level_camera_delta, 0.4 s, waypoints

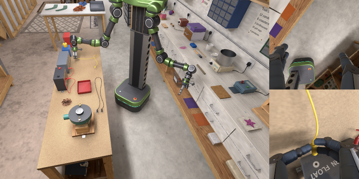R -653 1095 1591, 1 90 -43, 22 -42 -88, 6, tips 0 -13 126, 12 8 130, -12 12 130. L 562 1123 1145, 1 100 -9, -66 -7 -75, 126, tips 0 75 145, 12 -74 147, -12 -74 147. Base. Camera 1972, 3 70 71, 100 -5 0

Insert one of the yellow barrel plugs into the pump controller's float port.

R477501493501501501494t500512493i500489494m500489494 L500500500 B500500500
